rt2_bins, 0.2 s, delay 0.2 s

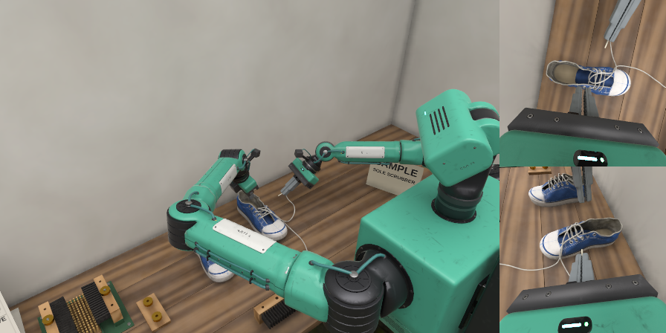R 678 -102 115, 21 71 -67, 98 -12 18, 1. L 713 33 147, 10 -36 -93, -99 -2 -10, 5. Base. Camera -200 650 1073, 67 -46 -59, -58 -81 -3

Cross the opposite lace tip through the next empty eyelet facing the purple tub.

0 134 135 121 126 126 126 255 133 122 117 129 134 125 254 128 128 128
